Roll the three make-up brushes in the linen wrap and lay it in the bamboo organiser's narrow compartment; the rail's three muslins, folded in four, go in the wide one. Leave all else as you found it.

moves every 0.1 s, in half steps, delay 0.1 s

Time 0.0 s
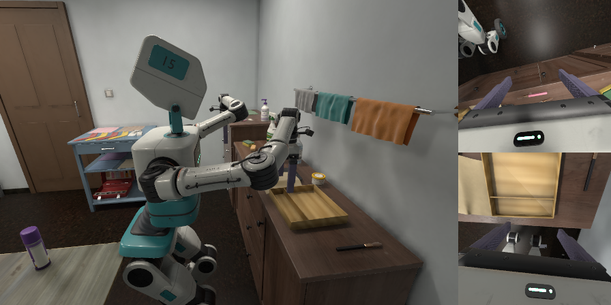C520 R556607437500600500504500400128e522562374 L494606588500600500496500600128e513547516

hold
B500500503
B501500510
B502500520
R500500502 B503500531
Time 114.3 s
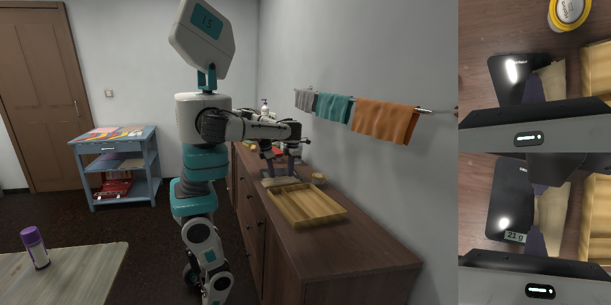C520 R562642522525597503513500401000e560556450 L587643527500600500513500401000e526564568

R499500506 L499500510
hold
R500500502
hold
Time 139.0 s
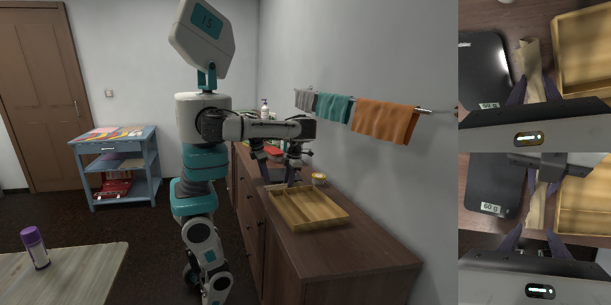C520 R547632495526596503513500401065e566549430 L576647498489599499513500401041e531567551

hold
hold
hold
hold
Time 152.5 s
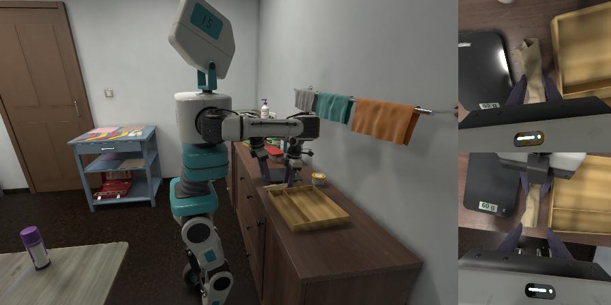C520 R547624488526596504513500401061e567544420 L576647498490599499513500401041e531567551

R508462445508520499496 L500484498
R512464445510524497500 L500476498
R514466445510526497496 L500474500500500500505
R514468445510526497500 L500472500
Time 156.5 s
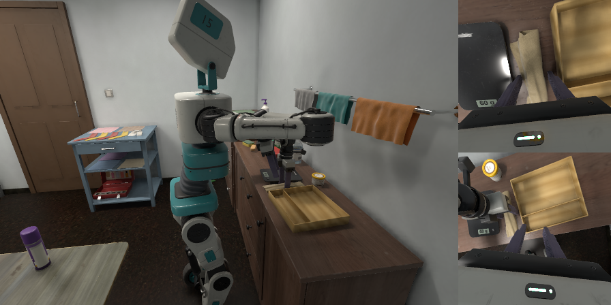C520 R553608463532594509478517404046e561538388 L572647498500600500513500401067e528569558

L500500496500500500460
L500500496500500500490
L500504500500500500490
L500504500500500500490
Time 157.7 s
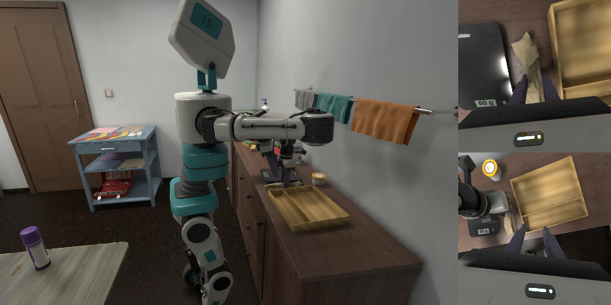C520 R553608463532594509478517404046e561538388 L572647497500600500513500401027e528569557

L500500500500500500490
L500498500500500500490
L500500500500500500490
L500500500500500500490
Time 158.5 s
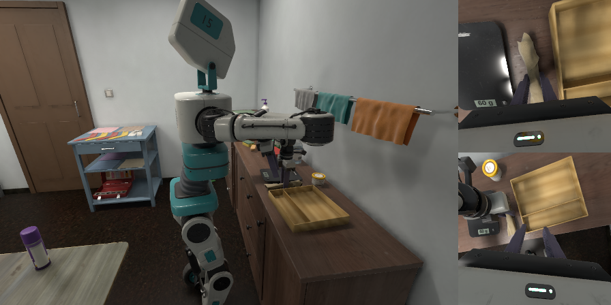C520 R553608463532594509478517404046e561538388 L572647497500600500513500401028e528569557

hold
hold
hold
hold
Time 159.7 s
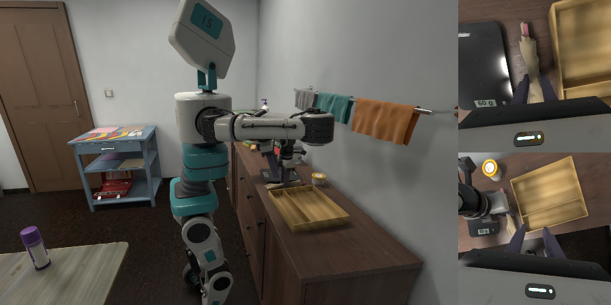C520 R553608463532594509478517404046e561538388 L572647497500600500513500401028e528569557

hold
hold
hold
L500500500500500500500
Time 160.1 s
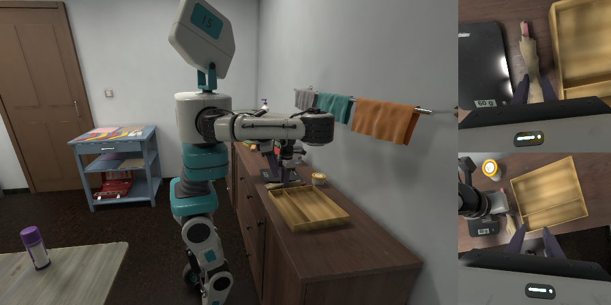C520 R553608463532594509478517404046e561538388 L572647497500600500513500401028e528569557

hold
hold
hold
hold
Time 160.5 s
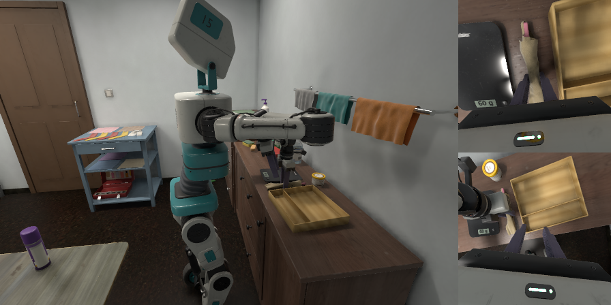C520 R553608463532594509478517404046e561538388 L572647497500600500513500401028e528569557

hold
hold
hold
hold
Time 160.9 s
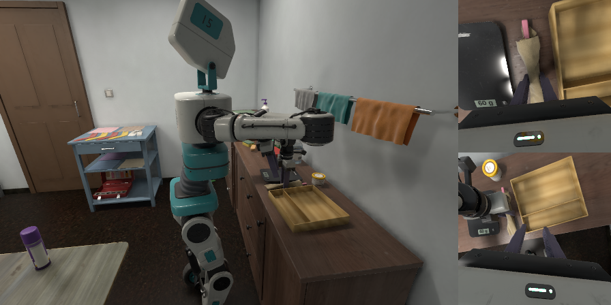C520 R553608463532594509478517404046e561538388 L572647497500600500513500401028e528569557

hold
hold
hold
hold
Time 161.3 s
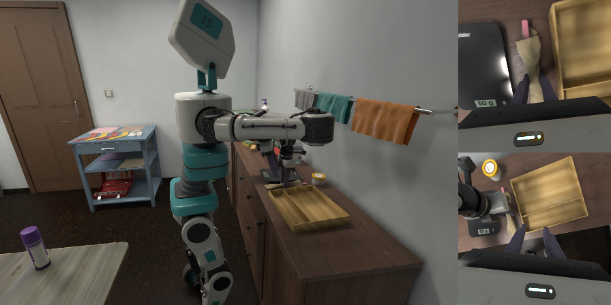C520 R553608463532594509478517404046e561538388 L572647497500600500513500401028e528569557

hold
hold
hold
hold
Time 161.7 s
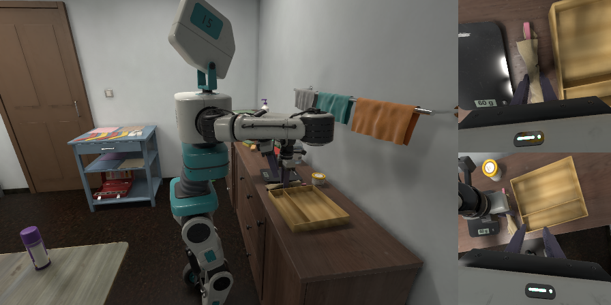C520 R553608463532594509478517404046e561538388 L572647497500600500513500401027e528569557

hold
hold
hold
hold
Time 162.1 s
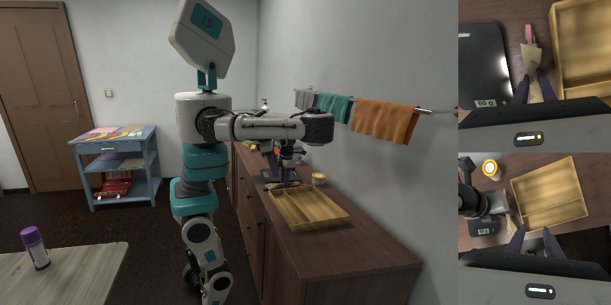C520 R553608463532594509478517404046e561538388 L572647497500600500513500401027e528569557

hold
hold
hold
hold
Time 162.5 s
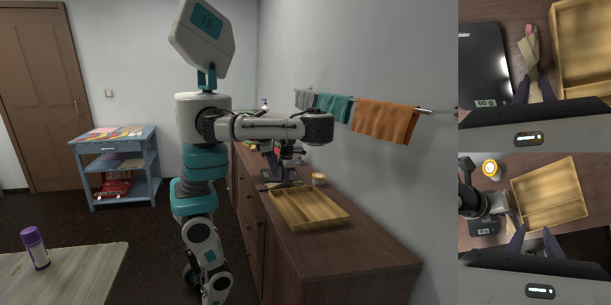C520 R553608463532594509478517404046e561538388 L572647497500600500513500401026e528569557

hold
hold
hold
hold
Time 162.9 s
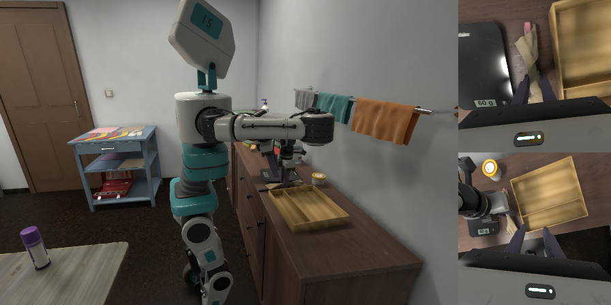C520 R553608463532594509478517404046e561538388 L572647497500600500513500401025e528569557

hold
hold
hold
hold
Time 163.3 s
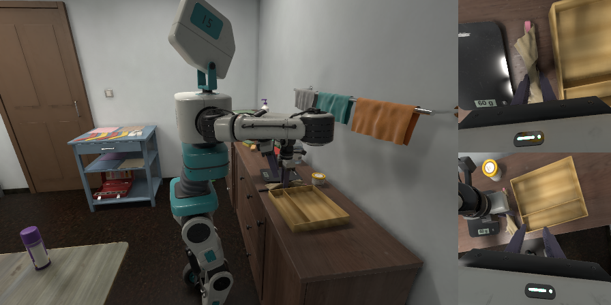C520 R553608463532594509478517404046e561538388 L572647497500600500513500401026e528569557

hold
hold
hold
hold
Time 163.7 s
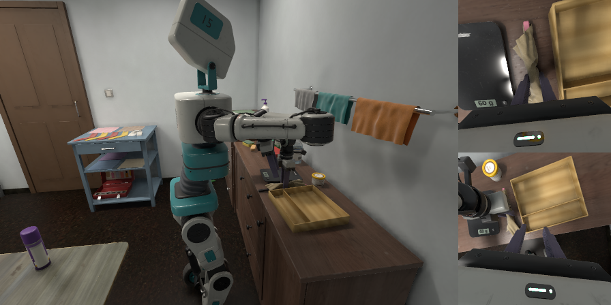C520 R553608463532594509478517404046e561538388 L572647497500600500513500401025e528569557

hold
hold
hold
hold
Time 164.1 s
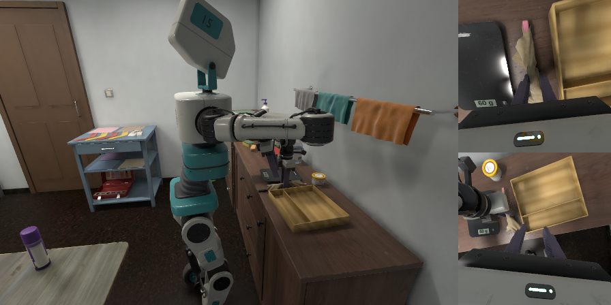C520 R553608463532594509478517404046e561538388 L572647497500600500513500401025e528569557

hold
hold
hold
hold
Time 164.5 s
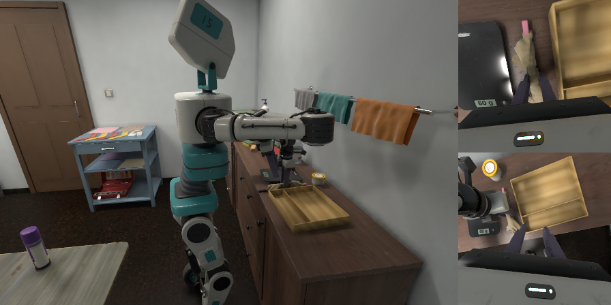C520 R553608463532594509478517404046e561538388 L572647497500600500513500401025e528569557

hold
hold
hold
hold
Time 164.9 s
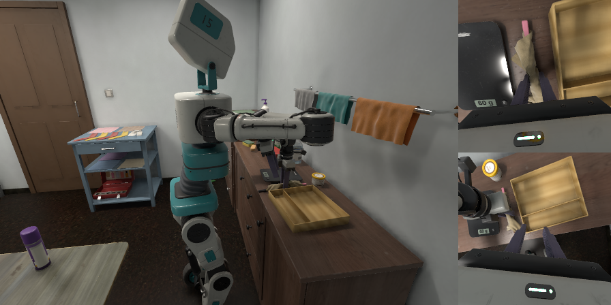C520 R553608463532594509478517404046e561538388 L572647497500600500513500401025e528569557

hold
hold
hold
hold
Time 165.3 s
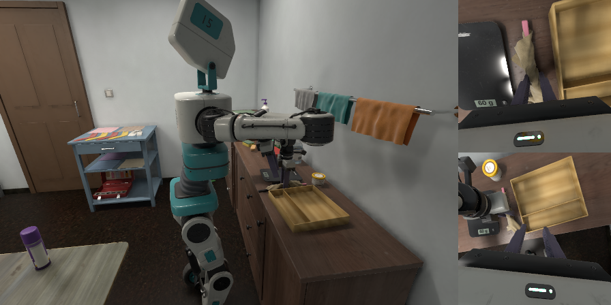C520 R553608463532594509478517404046e561538388 L572647497500600500513500401025e528569557

hold
hold
hold
hold
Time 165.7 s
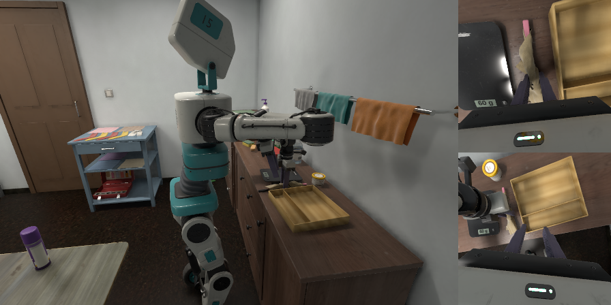C520 R553608463532594509478517404046e561538388 L572647497500600500513500401026e528569557

hold
hold
hold
hold
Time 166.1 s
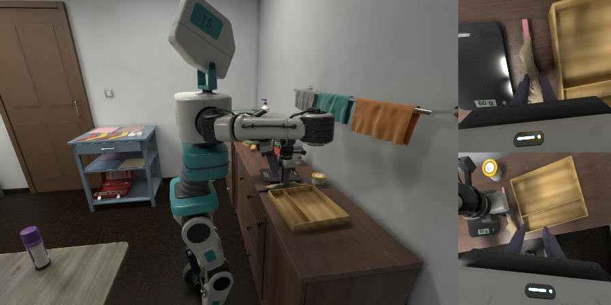C520 R553608463532594509478517404046e561538388 L572647497500600500513500401026e528569557

hold
hold
L500502500500500500523
hold
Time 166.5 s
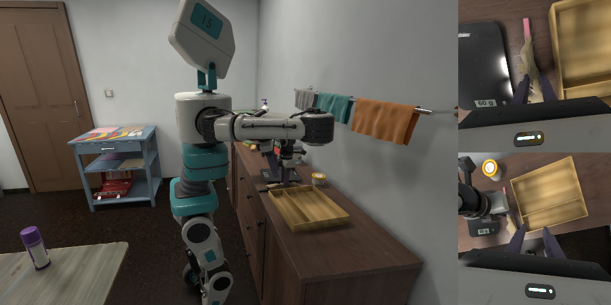C520 R553608463532594509478517404046e561538388 L572647497500600500513500401027e528569557

hold
hold
hold
hold
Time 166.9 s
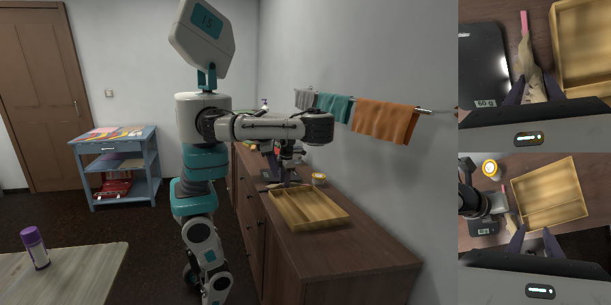C520 R553608463532594509478517404046e561538388 L572648497500600500513500401050e528569557

hold
hold
hold
hold
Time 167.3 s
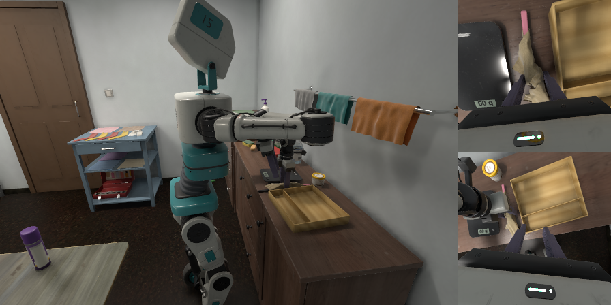C520 R553608463532594509478517404046e561538388 L572648497500600500513500401050e528569557

L500488502500500500512
L500478504
L500470504
L502466504
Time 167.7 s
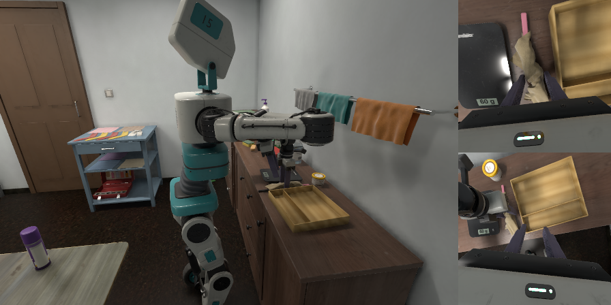C520 R553608463532594509478517404046e561538388 L572644498500600500513500401062e528567559

L502462502
L502462502
L502464504
L497464506
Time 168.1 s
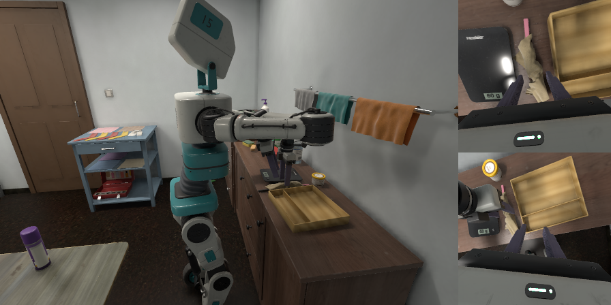C520 R553608463532594509478517404046e561538388 L573636498500600500513500401062e529563560

L495466509
L492466513
L488470515
L486472519
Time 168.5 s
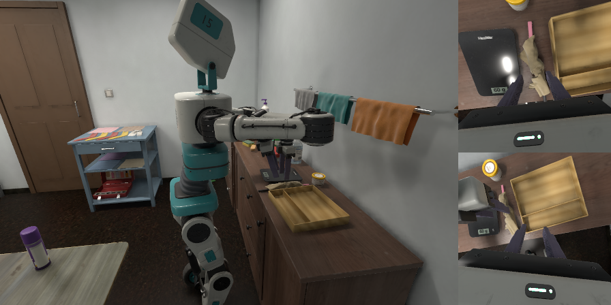C520 R553608463532594509478517404046e561538388 L571628501500600500513500401062e529560564

L488480515
L493488509
L496494504
hold
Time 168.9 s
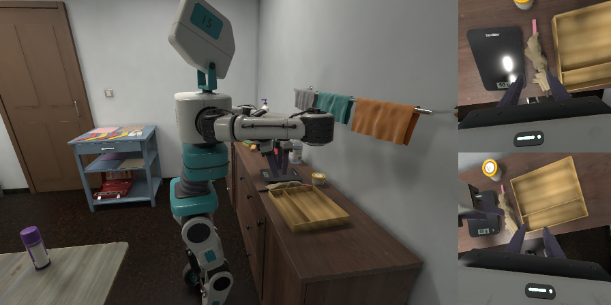C520 R553608463532594509478517404046e561538388 L569624504500600500513500401062e528558567

L500500500
hold
L502500500500502500497
L506502503500510500500
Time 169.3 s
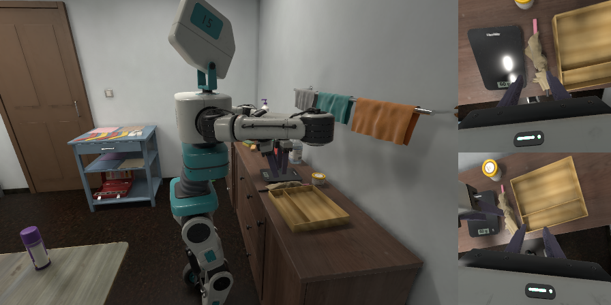C520 R553608463532594509478517404046e561538388 L569624504500600500513500401062e528558567

L510502503500520500500
L511504505500528500500
L513504506500532500493
L515504506500534500500
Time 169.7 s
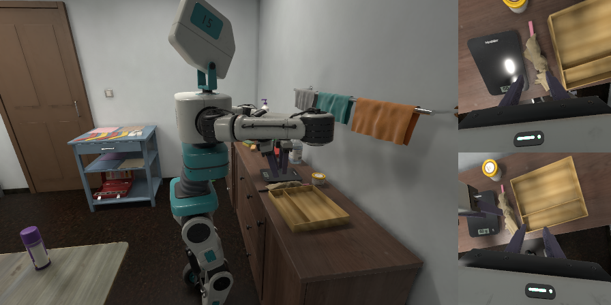C520 R553608463532594509478517404046e561538388 L571625505500600500496500400052e528558566

L515504506500536500496
L515506506500536500500
L515506506500536500496
L513508506500534500500
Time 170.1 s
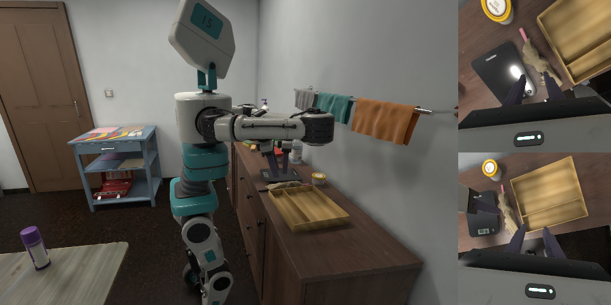C520 R553608463532594509478517404046e561538388 L574626506500600500469500405044e529557565

L514508504500534500496
L512508503500536500500
L512506503500536498496
L512508503500534498500
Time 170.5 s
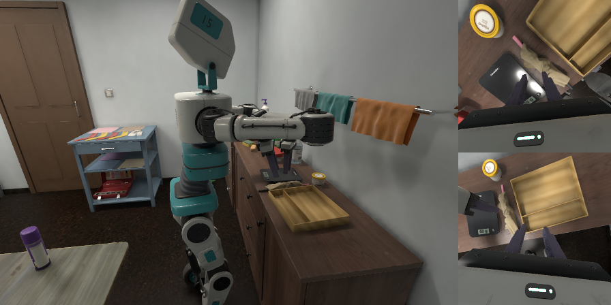C520 R553608463532594509478517404046e561538388 L577628507500600500444500417036e529557564

L511508505500534500500
L511510505500534500500
L512510503500536500497
L512508503500536500500
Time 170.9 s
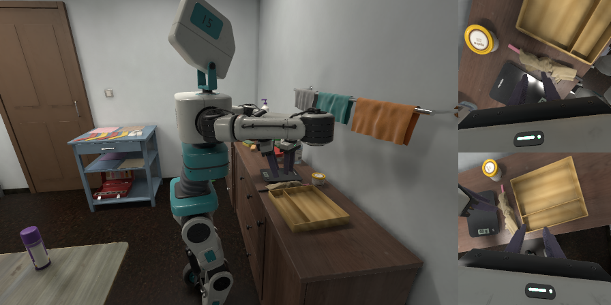C520 R553608463532594509478517404046e561538388 L580630508500600500424500435033e530557563

L512508503498534500500
L512510503500534500500
L510512503500536500500
L510512503500536500500
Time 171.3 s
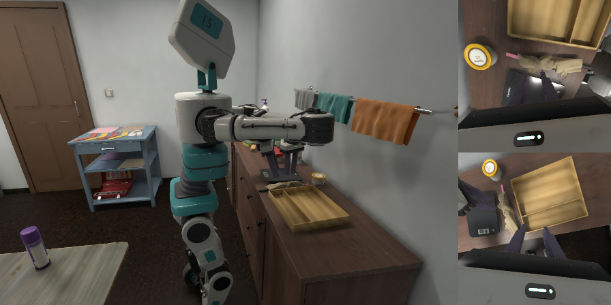C520 R553608463532594509478517404046e561538388 L582632508500600500409500459033e530557561

L508514503500534500497
L504522502500530500500
L502528502500526500500
L502528500500516498500
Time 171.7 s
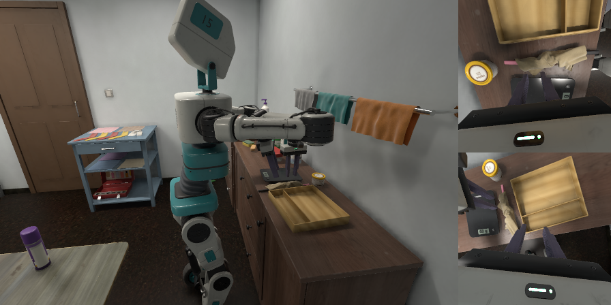C520 R553608463532594509478517404046e561538388 L584636509499600500402499483030e530559560

L500524500
L500514500
hold
hold
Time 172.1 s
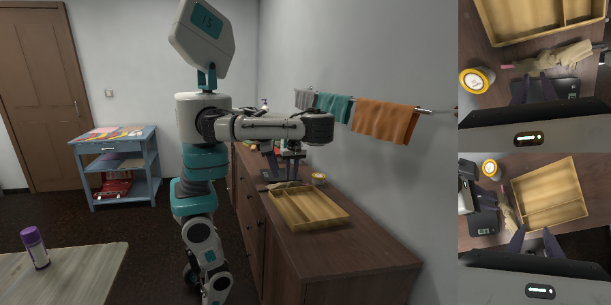C520 R553608463532594509478517404046e561538388 L584640509500600500401500487030e530561560

hold
L498502500
L498506500
L496508500500500500497
L496510500
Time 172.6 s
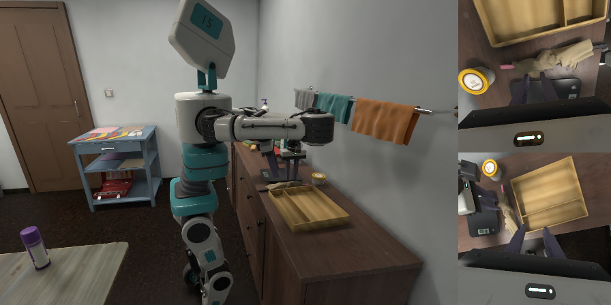C520 R553608463532594509478517404046e561538388 L584641509500600500401500487030e530561560

L498512502
L500512502
L500510500
L500510500
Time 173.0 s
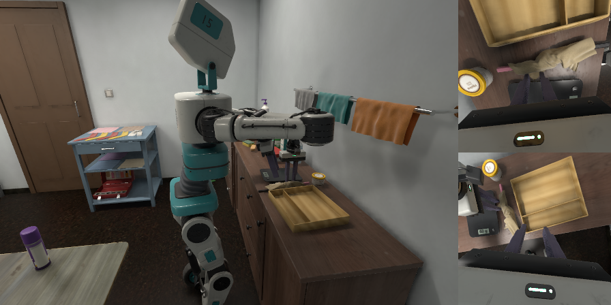C520 R553608463532594509478517404046e561538388 L583644509500600500401500487027e529562560

L500512500
L500512500
L500510500
L500508500
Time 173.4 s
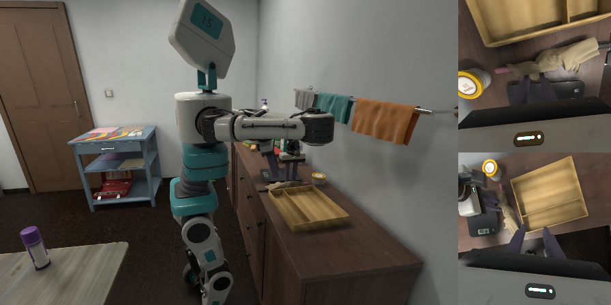C520 R553608463532594509478517404046e561538388 L583646509500600500401500487027e529564559

L500506500
hold
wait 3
L500502500
L500504500
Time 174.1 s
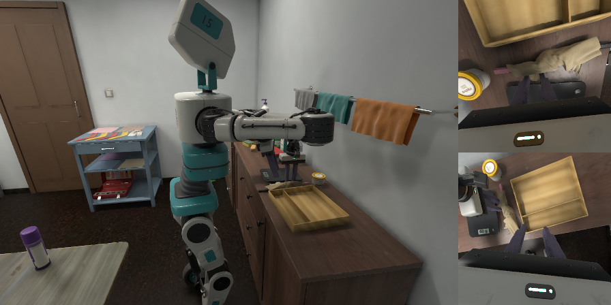C520 R553608463532594509478517404046e561538388 L583647509500600500401500487027e529564559

L500506500
L500506500
hold
L498506500500500500490
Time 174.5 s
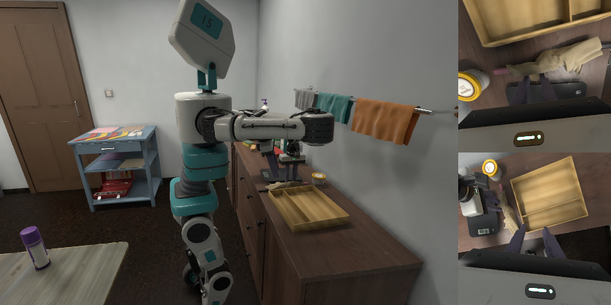C520 R553608463532594509478517404046e561538388 L583648509500600500401500487027e529564559

L498506500500500500490
L500506500500500502490
L500504500500500502490
L500506500500500500491
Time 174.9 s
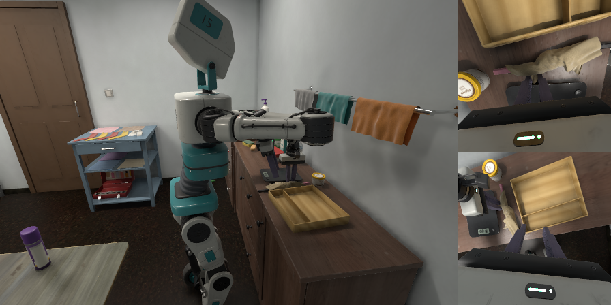C520 R553608463532594509478517404046e561538388 L583648509500600500401500487015e529564558

L498506502500500500493
L498504502
L500504502500500500495
L500506502
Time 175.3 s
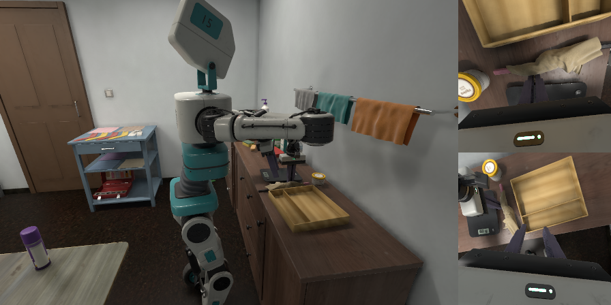C520 R553608463532594509478517404046e561538388 L583648509500600500401500488002e529564559

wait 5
L500502502
L500498502
L500494502
L498490500
L498488498500498500500
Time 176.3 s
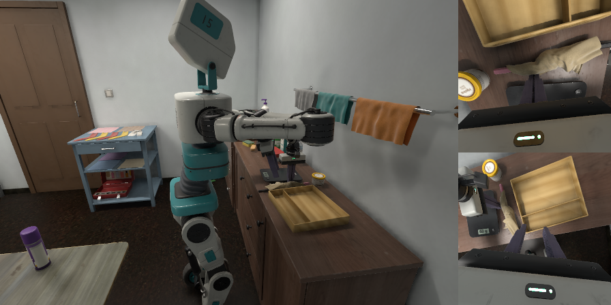C520 R553608463532594509478517404046e561538388 L583647509500600500401500488002e529564559

L500488500
L502488500
L500488500
L500488498502500500500
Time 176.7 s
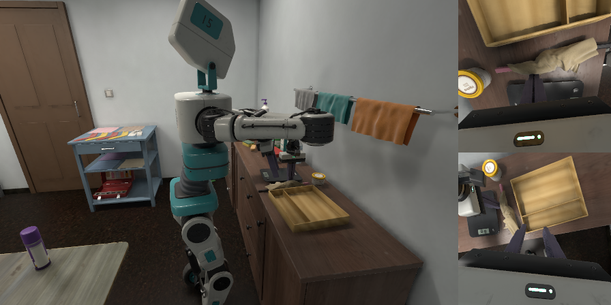C520 R553608463532594509478517404046e561538388 L583644509500600500401500487002e529563560

L500488498
L500490498
L500490500
L500488500
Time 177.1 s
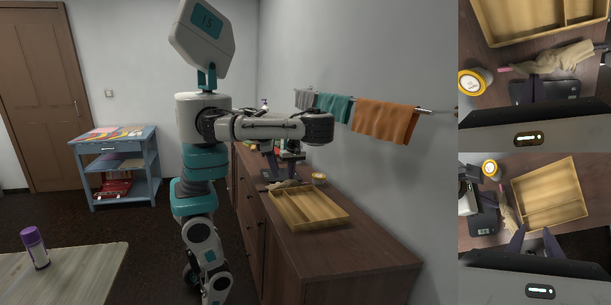C520 R553608463532594509478517404046e561538388 L583642509500600501401500487002e530561560

L500488496
L501490494
L501490494
L501490494
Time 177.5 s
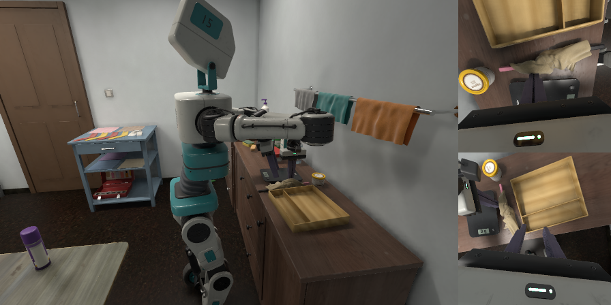C520 R553608463532594509478517404046e561538388 L583639508500600501401500487002e530560559

L499492494
L499492494
L501492494
L501492494
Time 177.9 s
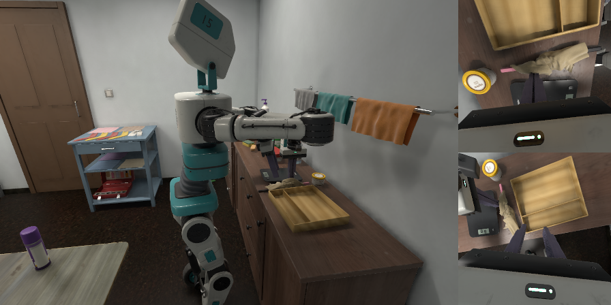C520 R553608463532594509478517404046e561538388 L583637507500600501401500487002e531559559

L501492494
L501490494
L501490494
L501492492
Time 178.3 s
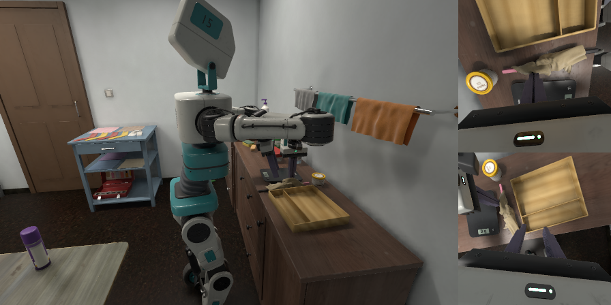C520 R553608463532594509478517404046e561538388 L583635505500600501401500487002e531558558

L499492492
L499490492
L499490492
L499492494
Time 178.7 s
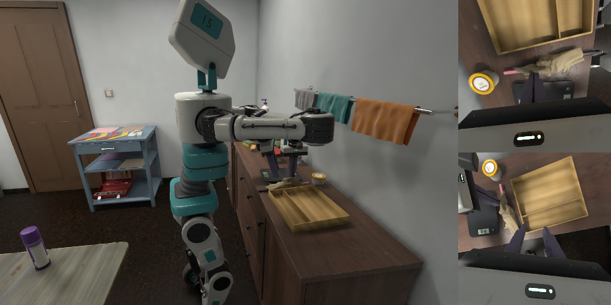C520 R553608463532594509478517404046e561538388 L583633503500600501401500487002e532557557

L499492494
L499492492
L499492492
L499492494
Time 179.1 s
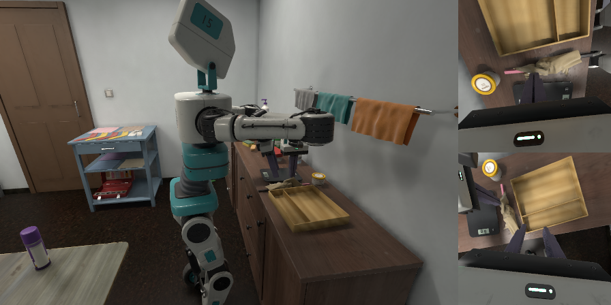C520 R553608463532594509478517404046e561538388 L583631502500600501401500487002e532556556

L499492494
L499492492
L499492492
L499492492
